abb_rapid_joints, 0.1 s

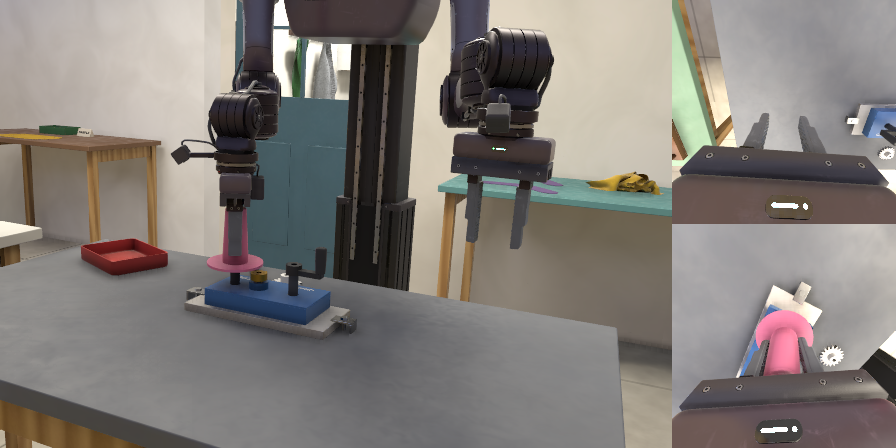R joints 4 -4 -33 83 25 -88 64, 424 -25 110, 0 0 -100, -83 -56 0, 40. L joints 12 7 18 87 14 -102 -33, 485 402 200, -1 0 -100, 0 -100 0, 42. Torso joints 945. Base. Camera 1228 546 362, -88 -43 -21, -44 89 5
T_ROB_R: MoveAbsJ [4.3,-3.8,-33.1,82.9,24.7,-88.3,64.4], vmax, fine, tool0;
T_ROB_R: g_MoveTo 39.5;
T_ROB_L: MoveAbsJ [12.5,7.1,18.3,87.2,13.8,-101.8,-33.0], vmax, fine, tool0;
T_ROB_L: g_MoveTo 42.1;
Set_torso [945.0];
Set_base [0.0,0.0,0.0];

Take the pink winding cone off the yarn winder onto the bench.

T_ROB_R: MoveAbsJ [4.4,-3.8,-33.1,82.9,24.8,-88.4,64.4], vmax, fine, tool0;
T_ROB_R: g_MoveTo 29.9;
T_ROB_L: MoveAbsJ [12.4,7.1,18.3,87.4,13.8,-101.8,-32.9], vmax, fine, tool0;
T_ROB_L: g_MoveTo 41.9;
